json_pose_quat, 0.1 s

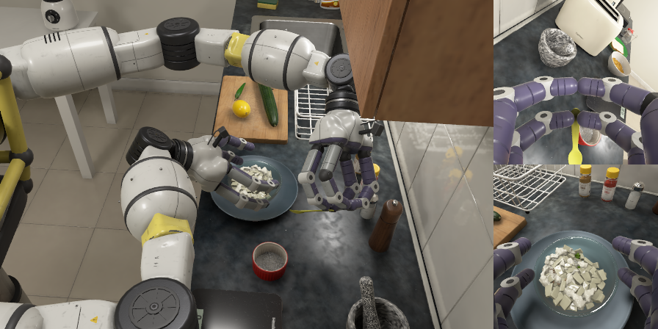R 713 241 88, 77 30 -56, 36 -93 0, 134, tips 29 -86 236, 29 73 236, -29 88 234, -29 -88 234. L 892 9 197, -10 -83 -55, -82 -25 52, 0, tips 29 13 210, 29 -9 210, -29 -14 211, -29 15 211. Camera 635 -623 987, 5 71 -71, 100 -4 2
{"right": {"position": [0.713, 0.241, 0.088], "rotation": [0.086, -0.868, -0.162, -0.462], "gripper": 0.134, "thumb": [0.029, -0.086, 0.236], "index": [0.029, 0.073, 0.236], "middle": [-0.029, 0.088, 0.234], "ring": [-0.029, -0.088, 0.234]}, "left": {"position": [0.892, 0.009, 0.197], "rotation": [0.437, 0.769, -0.431, 0.180], "gripper": 0.000, "thumb": [0.029, 0.013, 0.210], "index": [0.029, -0.009, 0.210], "middle": [-0.029, -0.014, 0.211], "ring": [-0.029, 0.015, 0.211]}}

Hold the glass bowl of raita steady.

{"right": {"rotation": [0.087, -0.868, -0.162, -0.462], "gripper": 0.133, "thumb": [0.029, -0.085, 0.236], "index": [0.029, 0.072, 0.236], "middle": [-0.029, 0.076, 0.235], "ring": [-0.029, -0.077, 0.235]}, "left": {"position": [0.864, -0.032, 0.193], "rotation": [0.418, 0.771, -0.434, 0.207], "thumb": [0.029, 0.012, 0.210], "index": [0.029, -0.007, 0.209], "middle": [-0.029, -0.011, 0.210], "ring": [-0.029, 0.012, 0.210]}}
